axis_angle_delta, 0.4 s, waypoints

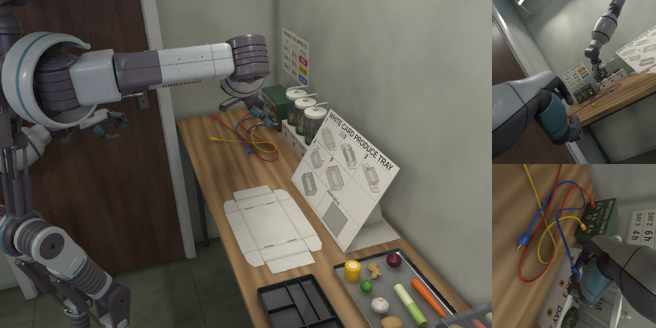R 766 -428 924, 3 -72 -69, 89 33 -31, 1, tips 25 46 132, 26 80 135, 9 56 78. L 476 110 928, 54 -47 -70, -54 46 -71, 16, tips 24 -32 133, 26 -84 135, 8 -54 93. Base. Camera -654 -1138 1730, 73 44 -53, 48 -87 -6

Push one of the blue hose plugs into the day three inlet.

right position: 1.6 -1.9 -3.6; rotation: 0.10 0.24 0.96 26.5; gripper: 0.0; thumb: 0.3 1.9 -1.2; index: 0.4 -2.2 -1.1; middle: 0.0 0.0 0.0
left position: 0.0 0.0 -0.1; rotation: 0.45 0.85 0.27 0.1; thumb: 0.0 0.0 0.0; index: 0.0 0.0 -0.1; middle: 0.0 0.0 0.0
base: 0.0 0.0 0.0
